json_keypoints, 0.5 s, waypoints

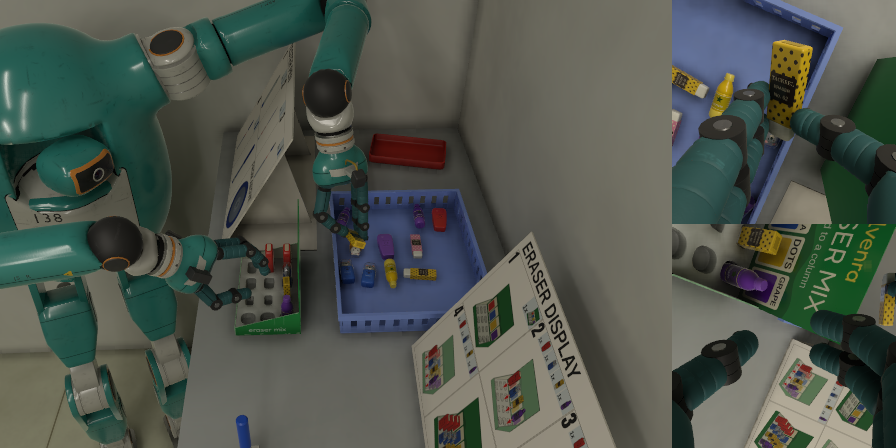R 421 223 150, -3 77 -64, -20 62 76, 32, tips 0 -25 146, 12 24 147, -12 24 147. L 395 410 170, 27 7 -96, -5 -100 -8, 12, tips 0 13 141, 12 -16 157, -12 -17 157. Base. Camera 1104 35 862, -68 34 -65, 43 90 2
{"right": {"points": [425.1, 130.5, 227.2, 426.3, 206.4, 130.7, 415.9, 238.8, 170.0], "thumb": [0.0, -25.0, 145.6], "index": [11.5, 24.3, 147.1], "middle": [-11.5, 23.9, 146.7]}, "left": {"points": [363.5, 402.4, 285.2, 394.7, 394.5, 168.5, 396.2, 426.4, 171.2], "thumb": [0.0, 12.7, 141.4], "index": [11.5, -16.1, 157.1], "middle": [-11.5, -16.9, 157.2]}, "base": [0.0, 0.0, 0.000]}

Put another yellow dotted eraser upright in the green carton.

{"right": {"points": [526.5, 90.9, 228.1, 493.5, 183.7, 154.9, 522.5, 207.6, 190.3], "thumb": [0.0, -25.3, 145.6], "index": [11.5, 24.2, 147.2], "middle": [-11.5, 23.1, 146.4]}, "left": {"points": [421.7, 296.9, 275.0, 479.6, 300.1, 169.5, 491.7, 313.3, 178.4], "thumb": [0.0, 8.0, 139.8], "index": [11.5, -8.0, 155.4], "middle": [-11.5, -13.7, 156.6]}, "base": [0.1, 0.0, 0.000]}
